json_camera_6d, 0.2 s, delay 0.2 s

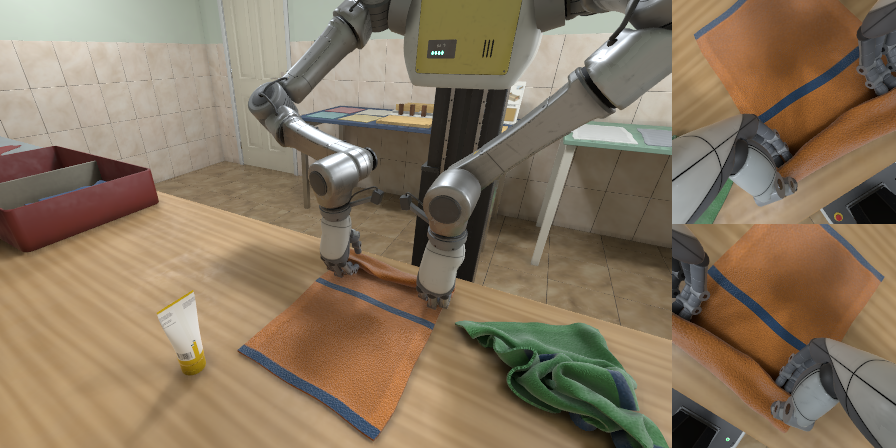R 45 80 800, 37 34 86, -35 91 -20, 22, tips 16 32 134, 24 70 135, 6 71 135, -12 68 131. L 213 123 711, 38 33 86, 35 -92 20, 23, tips 15 -31 134, 25 -70 135, 7 -71 135, -11 -68 131. Base. Camera 473, -1 -89 -45
{"right": {"position": [0.045, 0.080, 0.800], "rotation": [0.858, 0.227, -0.460, -0.351, 0.914, -0.203], "gripper": 0.022, "thumb": [0.016, 0.032, 0.134], "index": [0.024, 0.070, 0.135], "middle": [0.006, 0.071, 0.135], "ring": [-0.012, 0.068, 0.131]}, "left": {"position": [0.213, 0.123, 0.711], "rotation": [-0.858, -0.225, 0.461, 0.349, -0.915, 0.202], "gripper": 0.023, "thumb": [0.015, -0.031, 0.134], "index": [0.025, -0.070, 0.135], "middle": [0.007, -0.071, 0.135], "ring": [-0.011, -0.068, 0.131]}, "base": [0.000, 0.000, 0.000]}

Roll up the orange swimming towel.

{"right": {"position": [0.046, 0.078, 0.800], "rotation": [0.859, 0.227, -0.460, -0.350, 0.915, -0.202], "gripper": 0.022, "thumb": [0.015, 0.031, 0.134], "index": [0.025, 0.070, 0.136], "middle": [0.006, 0.070, 0.135], "ring": [-0.012, 0.070, 0.131]}, "left": {"position": [0.213, 0.122, 0.711], "rotation": [-0.858, -0.225, 0.461, 0.349, -0.915, 0.201], "gripper": 0.022, "thumb": [0.015, -0.031, 0.134], "index": [0.024, -0.070, 0.135], "middle": [0.007, -0.070, 0.135], "ring": [-0.011, -0.070, 0.131]}, "base": [0.000, 0.000, 0.000]}
